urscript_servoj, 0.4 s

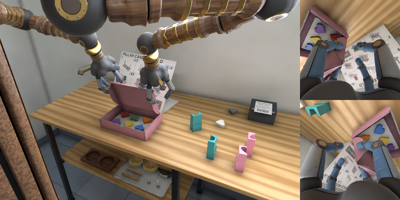R joints 53 91 -118 137 45 -67 4, 549 -173 982, 38 7 -92, -5 100 5, 63, tips 0 -41 179, 41 0 179, -1 41 179, -42 0 179. L joints 43 80 -111 134 45 -81 8, 546 88 983, 38 -6 -92, 1 100 -6, 63, tips 0 42 179, 41 0 178, 0 -41 179, -41 0 179. Torso joints 428. Base. Camera -242 -589 1425, 76 44 -47, 48 -87 -4
servoj([0.9164, 1.5933, -2.0563, 2.3896, 0.7921, -1.1747, 0.0760]) # right
rq_move(173) # right
set_thumb([0.000, -0.041, 0.179]) # right
set_index([0.041, 0.000, 0.179]) # right
set_middle([-0.001, 0.041, 0.179]) # right
set_ring([-0.042, 0.000, 0.179]) # right
servoj([0.7557, 1.3994, -1.9367, 2.3443, 0.7842, -1.4212, 0.1325]) # left
rq_move(172) # left
set_thumb([0.000, 0.042, 0.179]) # left
set_index([0.041, 0.000, 0.178]) # left
set_middle([0.000, -0.041, 0.179]) # left
set_ring([-0.041, 0.000, 0.179]) # left
set_torso([0.428])
set_base([0.000, 0.000, 0.0000])

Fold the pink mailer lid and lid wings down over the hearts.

servoj([0.9273, 1.5596, -2.1019, 2.4302, 0.6746, -1.2091, 0.1353]) # right
rq_move(172) # right
set_index([0.044, 0.003, 0.180]) # right
set_middle([0.000, 0.041, 0.179]) # right
servoj([0.7560, 1.3766, -1.9880, 2.3829, 0.6814, -1.4484, 0.1814]) # left
set_thumb([0.000, 0.041, 0.179]) # left
set_index([0.043, -0.004, 0.179]) # left
set_middle([0.000, -0.042, 0.179]) # left
set_ring([-0.042, 0.000, 0.179]) # left
